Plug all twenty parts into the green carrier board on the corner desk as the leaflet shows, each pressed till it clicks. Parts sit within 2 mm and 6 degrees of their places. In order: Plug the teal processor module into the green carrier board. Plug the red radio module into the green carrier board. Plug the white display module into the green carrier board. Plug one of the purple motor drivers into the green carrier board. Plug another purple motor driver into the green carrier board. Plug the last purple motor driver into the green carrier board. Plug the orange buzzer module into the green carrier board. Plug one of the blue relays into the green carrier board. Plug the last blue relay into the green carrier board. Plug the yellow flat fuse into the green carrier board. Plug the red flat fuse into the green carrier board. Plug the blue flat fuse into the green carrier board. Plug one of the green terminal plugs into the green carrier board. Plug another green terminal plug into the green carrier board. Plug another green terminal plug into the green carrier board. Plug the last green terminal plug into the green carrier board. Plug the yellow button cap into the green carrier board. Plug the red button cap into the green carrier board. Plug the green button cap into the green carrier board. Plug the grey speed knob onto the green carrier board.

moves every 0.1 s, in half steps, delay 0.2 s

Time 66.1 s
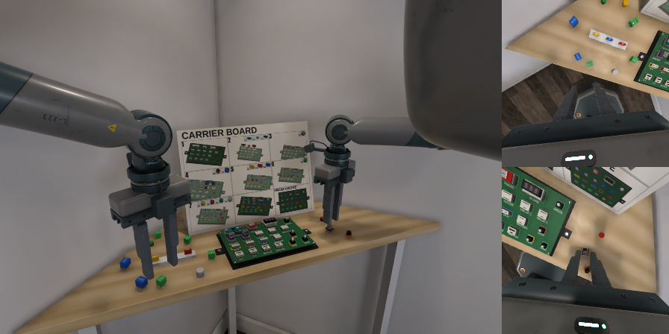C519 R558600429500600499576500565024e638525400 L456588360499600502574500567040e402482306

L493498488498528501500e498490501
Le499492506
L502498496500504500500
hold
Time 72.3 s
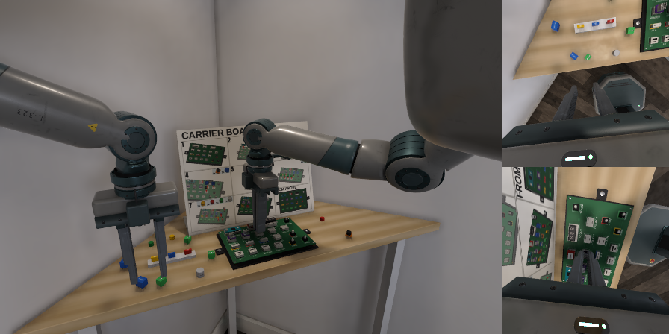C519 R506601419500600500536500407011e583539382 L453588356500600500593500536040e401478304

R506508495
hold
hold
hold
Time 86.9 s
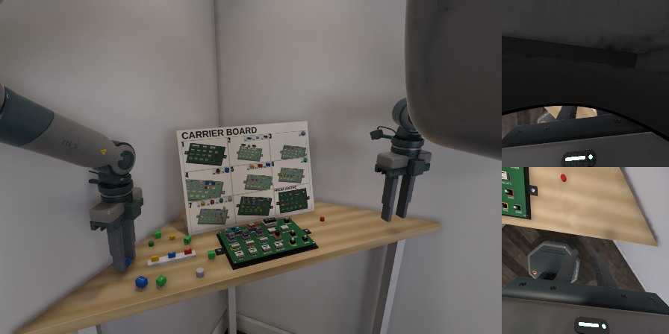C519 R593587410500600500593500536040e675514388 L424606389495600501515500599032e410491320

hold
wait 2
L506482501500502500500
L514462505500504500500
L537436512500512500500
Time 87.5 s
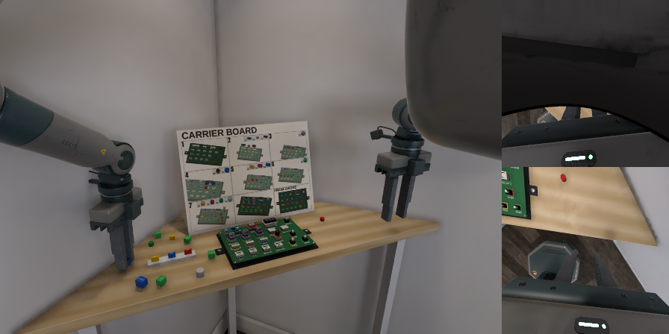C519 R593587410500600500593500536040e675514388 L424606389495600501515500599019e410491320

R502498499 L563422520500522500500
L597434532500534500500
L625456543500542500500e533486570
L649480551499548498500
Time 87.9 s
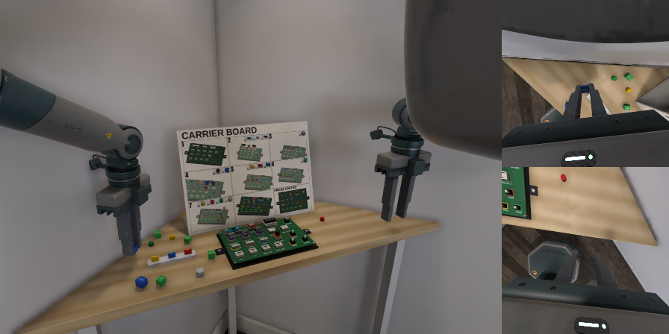C519 R593587410500600500593500536040e675514388 L431596392495600502523500597019e409487320

L659492555500550500500
L662496556500552500500
L662498556500552500500
L661496554500552500500
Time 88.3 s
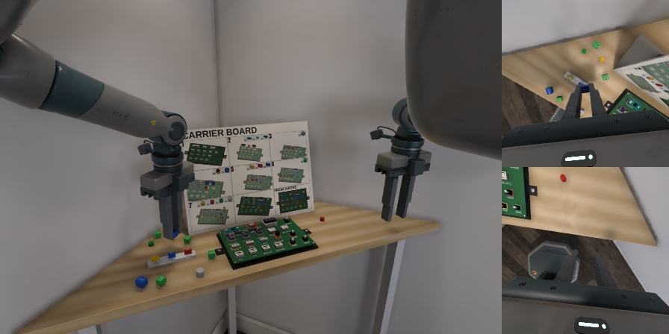C519 R593587411500600500593500536040e675514388 L455593401495600503548500587019e416486333

L662498556500552500500
L662498556502552499500
L659498555502552499500
L650498552502550499500
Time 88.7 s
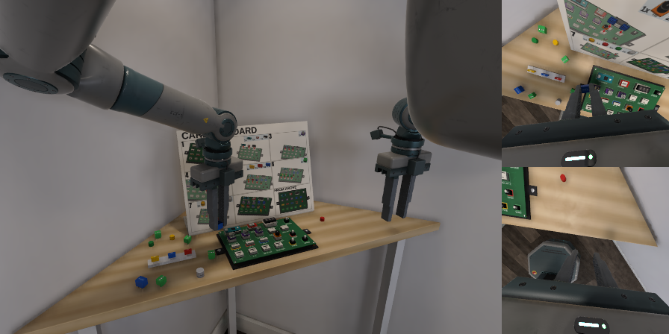C519 R593587410500600500593500536040e675514388 L482593411496600503573501569019e430489349

L636500548502546499500
L608508537502538499500
L579518525502528499500
L547524512502516499500
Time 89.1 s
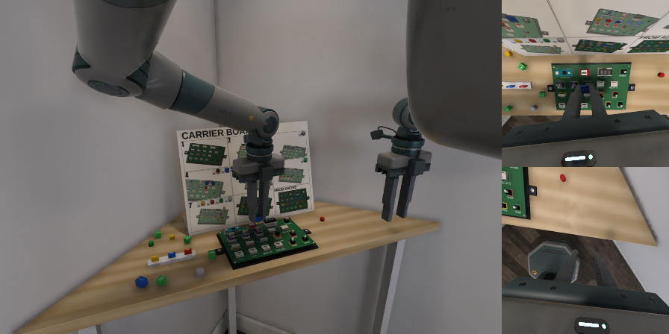C519 R593588411500600500593500536040e675514388 L507593420498600504589500545019e448491363

L522524506502508499500
L507518500
hold
hold
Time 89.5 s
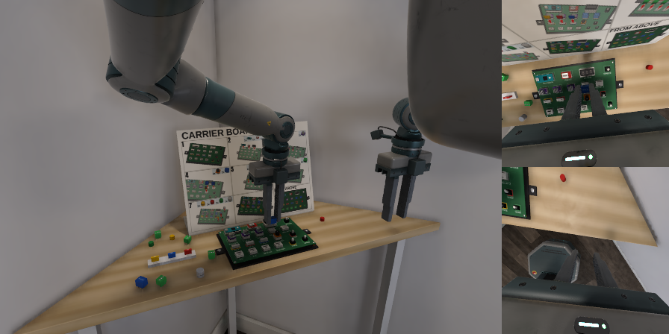C519 R593587411500600500593500536040e675514388 L515597423498600505593500536019e458494367

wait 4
L496496498
hold
hold
hold
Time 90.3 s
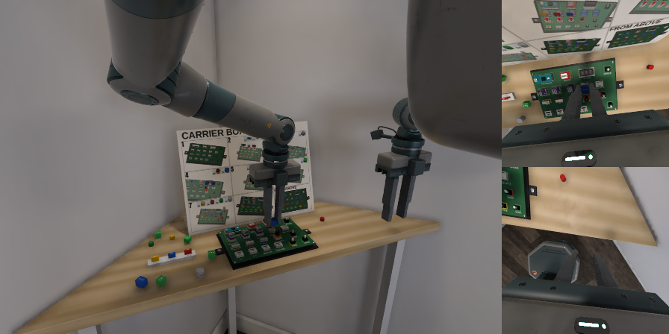C519 R593587411500600500593500536040e675514388 L515598423499600505593499536019e458495367

L500506497
L499514496
L499520496
L498518497
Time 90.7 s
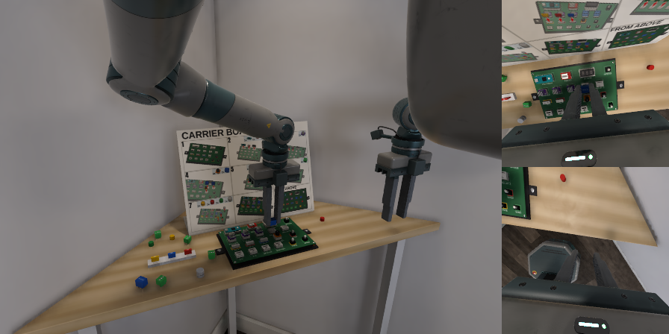C519 R593587411500600500593500536040e675514388 L515598423499600505593499536019e458495367

L495514494
L492510493
L492510493
L496508495498500501500
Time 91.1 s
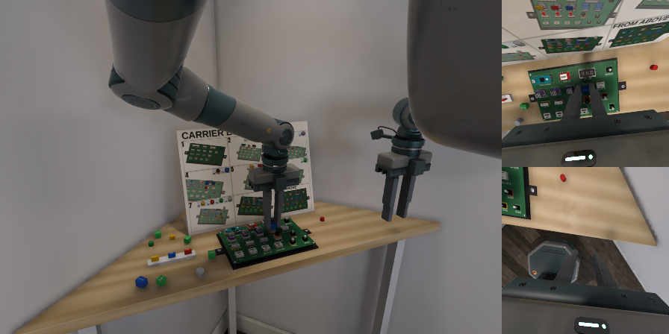C519 R593587410500600500593500536040e675514388 L515601423499600505593499536019e459497367

L502510496
L508510497
L505512496
L501514494
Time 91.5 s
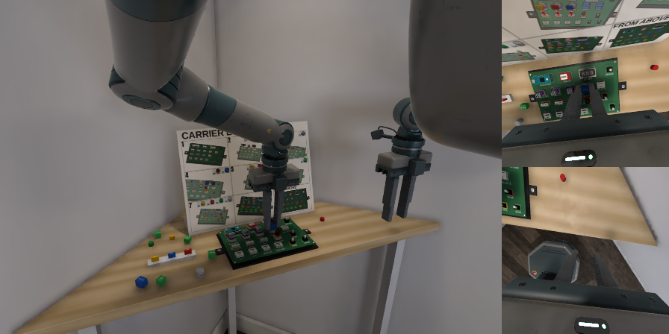C519 R593587410500600500593500536040e675514388 L515601423498600505593500536019e459497367

hold
hold
hold
hold
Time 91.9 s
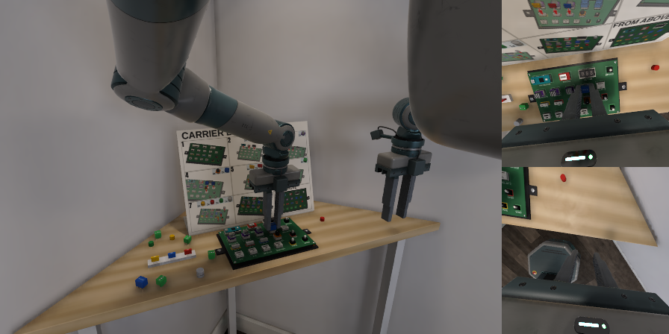C519 R593587410500600500593500536040e675514388 L515602423498600505593500536019e460497367

L499502496
L499498496500500500510
L499496496500500500508
hold
hold
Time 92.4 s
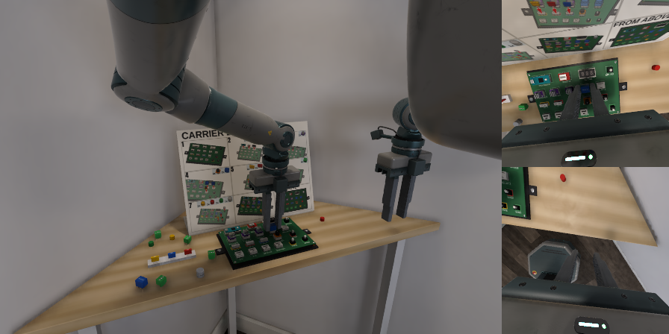C519 R593588411500600500593500536040e675514388 L515602422498600505593500536029e460497367

L498494497
L499482498
L498468497
L490460493500492500500
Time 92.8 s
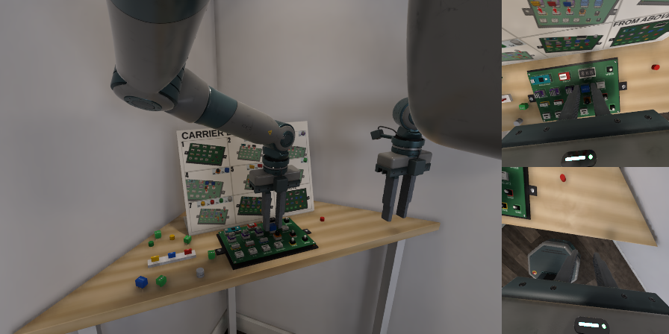C519 R593587411500600500593500536040e675514388 L515602422498600505593500536027e460497367

L480464483500480500500e476476498
L456476471499458498500
L432488453499436498505
L403496435498414497500
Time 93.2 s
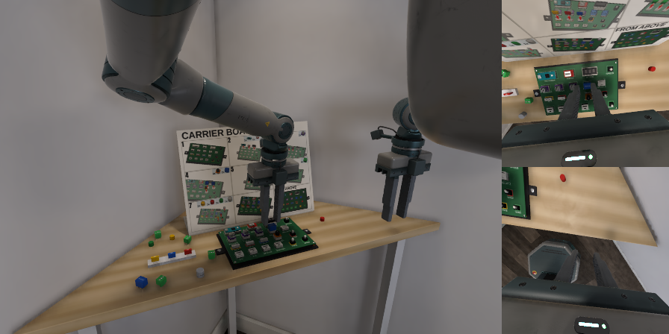C519 R593587411500600500593500536040e675514388 L513596421498600505591500542027e457494367

L384498422498398497500
L372498413498388497500
L367500410499384498500
L367500410499384498500
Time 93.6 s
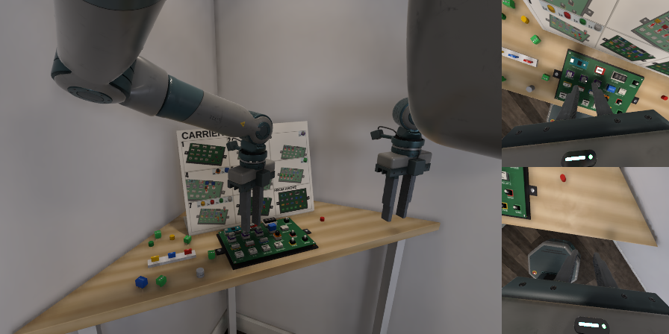C519 R593587411500600500593500536040e675514388 L497595411497600503559499581032e443493359

L367500410499384498500
L367498410498384497500
L366498408500384497500
L367498410500384497500e422490376
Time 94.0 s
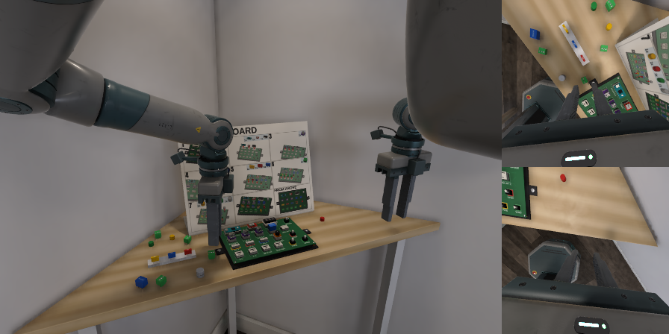C519 R593587410500600500593500536040e675514388 L475595396497600500496499600032e425495341

L370502410502386499500
L383510421502394499500
L399520433502406499500
L425524451502430499500
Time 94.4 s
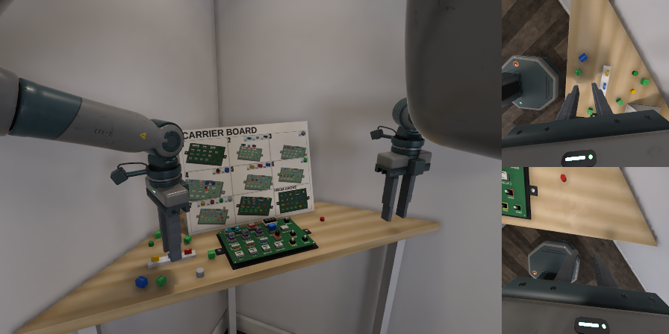C519 R593587410500600500593500536040e675514388 L453595381499600500434500575032e411494319

L449526466500452500500
L476518481500474500500
L490508490
hold
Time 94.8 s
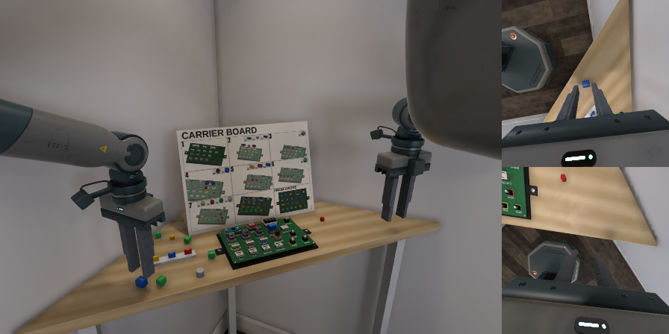C519 R593587410500600500593500536040e675514388 L440600373500600500410500543032e406494305

hold
L502498499
hold
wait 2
L503498500
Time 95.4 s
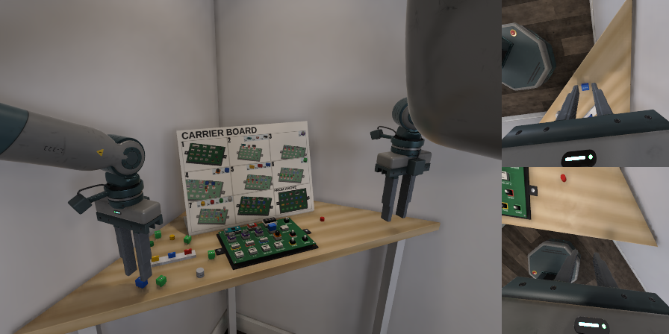C519 R593587410500600500593500536040e675514388 L440600372500600500409500541032e405494304

hold
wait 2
L502500499
L502504499
L502516499
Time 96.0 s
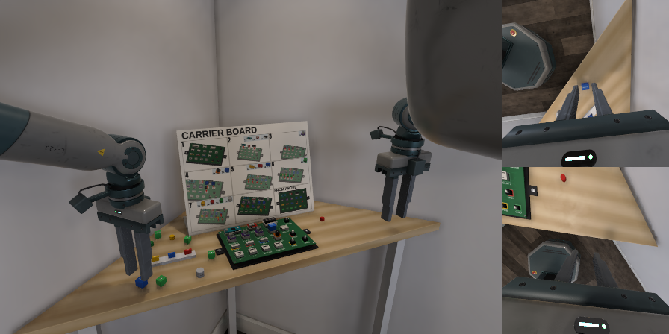C519 R593587410500600500593500536040e675514388 L440600372500600500409500541032e406494304

L502526499
L500530497
L499526498
L499516498
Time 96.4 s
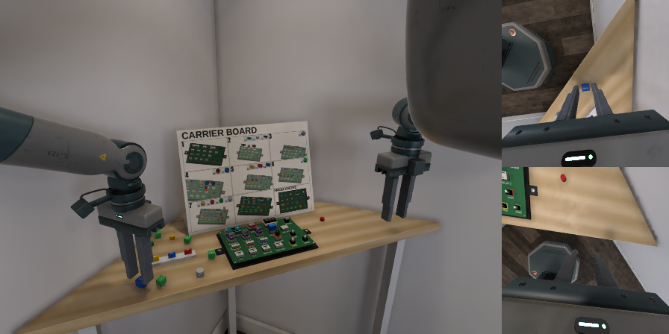C519 R593587410500600500593500536040e675514388 L440603373500600500409500541032e406496305

L502508499
hold
L502498499500502500468
L502498499
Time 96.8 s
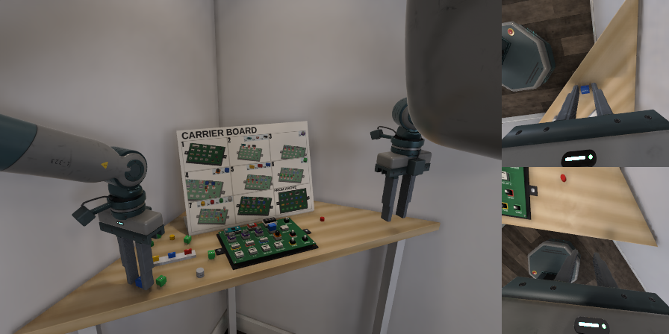C519 R593587410500600500593500536040e675514388 L440606373500600500409500541032e407498305

hold
hold
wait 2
L502482499
L506462501500502500500
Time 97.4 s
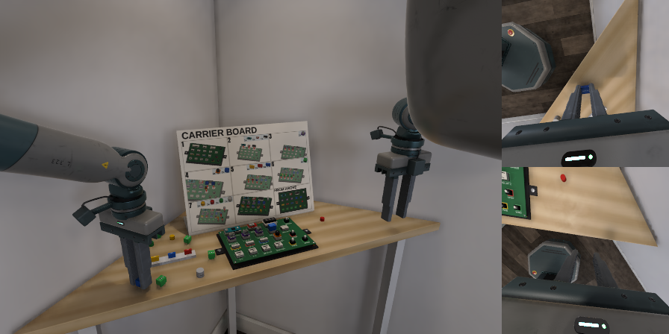C519 R593587410500600500593500536040e675514388 L440606373500600500409500541019e407498306

L517436510500514500500e490468510
L534424519500528500500e495464526
L560434537500552500500
L586456551498570501500
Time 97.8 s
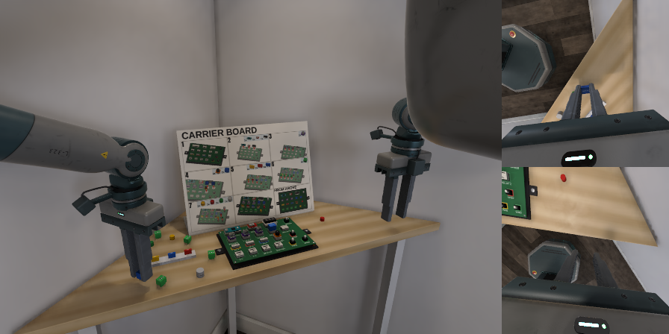C519 R593587410500600500593500536040e675514388 L441600374500600500411500545019e406495305

L608480567500588500500
L619492575500594500500
L627496579500598500500
L632498579500600500500e579508625
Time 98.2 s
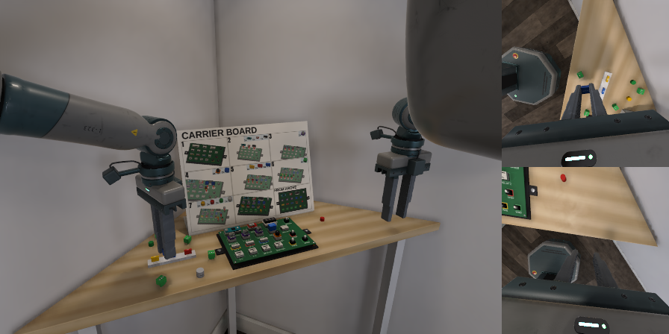C519 R593587410500600500593500536040e675514388 L456593383500600500436500577019e409493316

L631496581500600500500e587500625
L633498580500600500500
L631496581502600499500
L630498580502602499500
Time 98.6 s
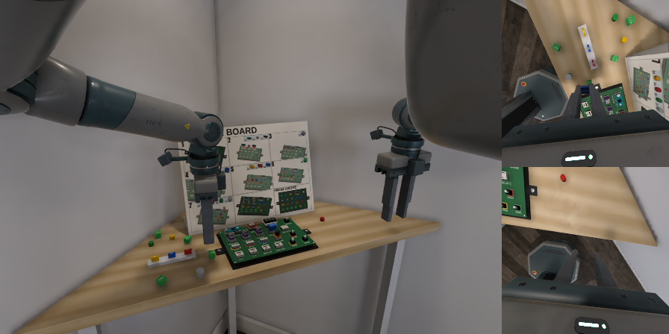C519 R593587410500600500593500536040e675514388 L477593397500600499489501599019e421494337

L629496581502602499500
L630498580502602499500
L628498577503600500500
L621498574503596500500
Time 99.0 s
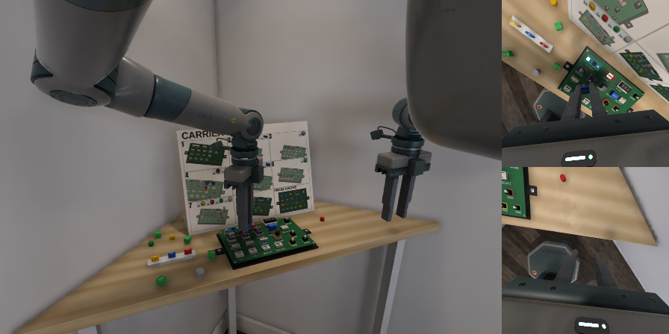C519 R593587411500600500593500536040e675514388 L499593411500600499547501588019e439494355

L603508563503584500500
L582518549502570499500
L553526530502548499500
L530524517502528499500
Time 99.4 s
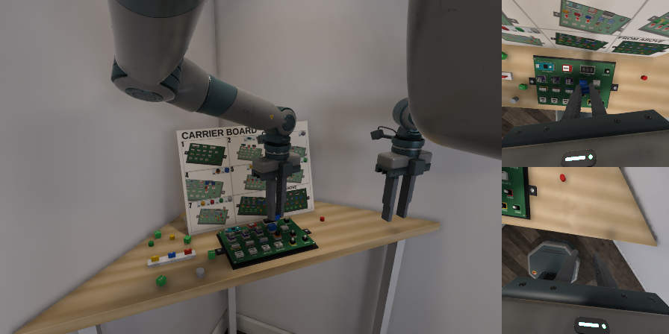C519 R593588411500600500593500536040e675514388 L519594423500600500586500552019e459494368

L513516508
hold
hold
hold
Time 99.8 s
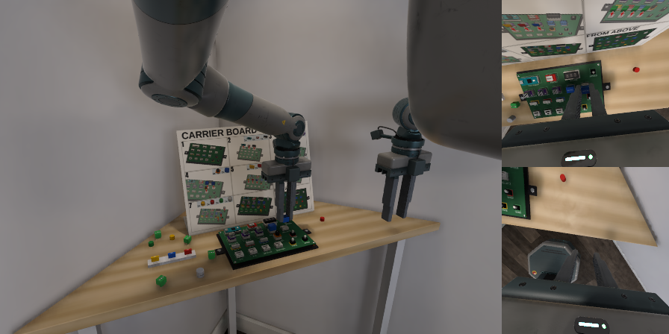C519 R593587411500600500593500536040e675514388 L524598427500600500593500537019e468496371

L498498497500502500500
hold
L498502497
L498508497
L498516494
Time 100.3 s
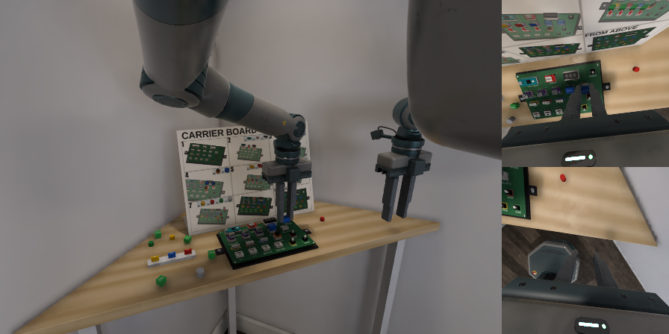C519 R593587411500600500593500536040e675514388 L524598427500600500593500536019e469496371

L498518494501500502500
L495516494
L492510493
L492510493
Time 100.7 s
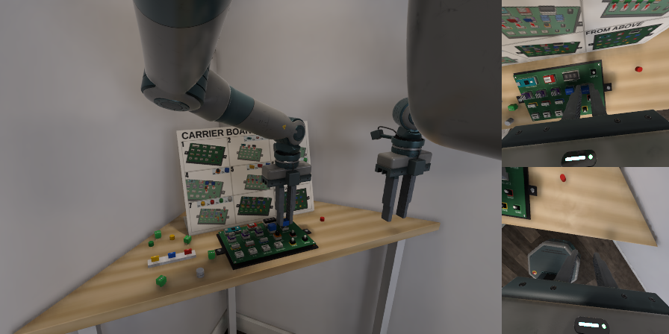C519 R593587411500600500593500536040e675514388 L524601427500600500593500536019e469498371

hold
L499508496
L505510496
L506512498
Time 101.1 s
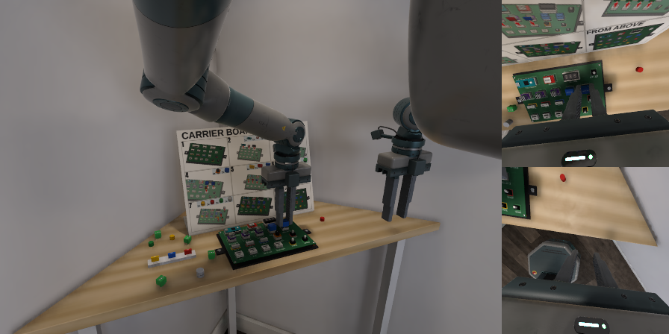C519 R593587410500600500593500536040e675514388 L524601426500600501593500536019e469498371

L504514495
L501512494
L500512493
hold
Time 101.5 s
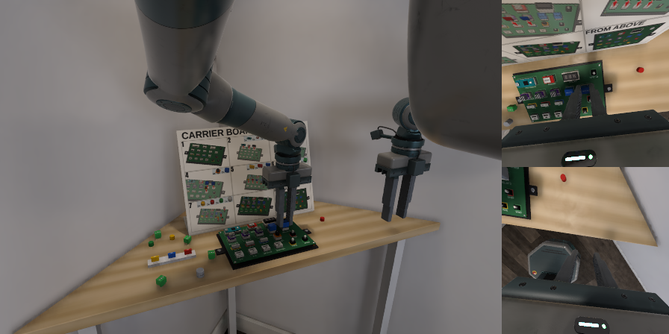C519 R593587410500600500593500536040e675514388 L524602427499600500593501536019e471499371

hold
hold
L499502496
L499498496499500498510
L499496496499500498508
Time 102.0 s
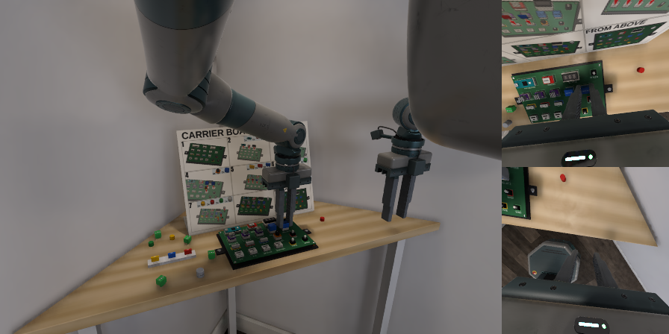C519 R593587410500600500593500536040e675514388 L524602427499600501593500536019e470499371

L499492498
L499478498500500500500
L496466498
L488458494500494500500
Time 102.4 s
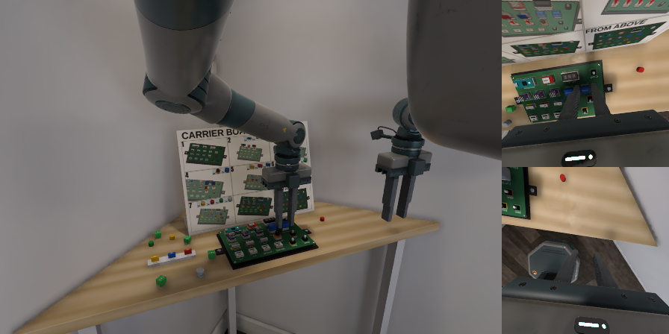C519 R593587411500600500593500536040e675514388 L524602426500600500593500536027e470499371

L476462488500486500500
L453476478500472500500
L426488468500458500491
L395494457500442500500
